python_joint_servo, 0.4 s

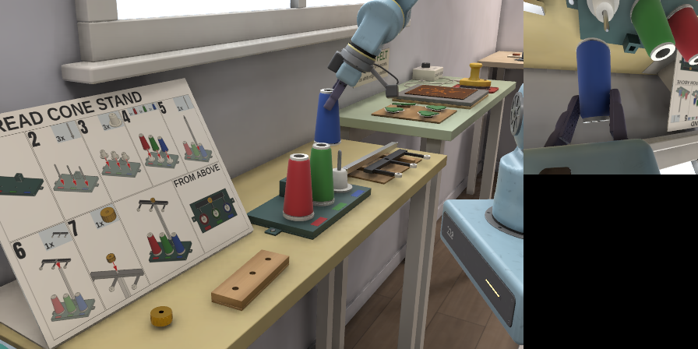R joints 103 27 63 133 -33 13 -14, 367 -289 197, 49 -8 -87, 14 99 -1, 41. Torso joints 503. Camera 504 806 420, 0 -95 -32, -100 0 -1
arm.servo_j([1.796, 0.463, 1.099, 2.319, -0.583, 0.227, -0.253])
arm.gripper.move(0.041)
torso.move(0.503)

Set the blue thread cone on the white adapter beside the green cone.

arm.servo_j([1.963, 0.450, 1.263, 2.399, -0.439, 0.252, -0.478])
arm.gripper.move(0.036)
